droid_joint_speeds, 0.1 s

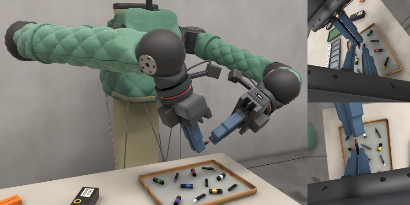R joints 93 42 -94 70 -64 79 -69, 960 -283 87, -4 42 -91, 100 9 0, 4. L joints 75 12 -72 67 115 -46 78, 957 -232 98, 8 -90 -42, -65 27 -71, 16. Torso joints 523. Camera 1434 -595 311, -89 40 -23, 41 91 0

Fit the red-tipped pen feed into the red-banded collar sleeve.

[0.00, 0.00, 0.00, 0.00, 0.00, 0.00, 0.00, 1.00, -0.01, -0.03, 0.00, -0.03, -0.01, 0.01, -0.01, 0.86, 0.000]
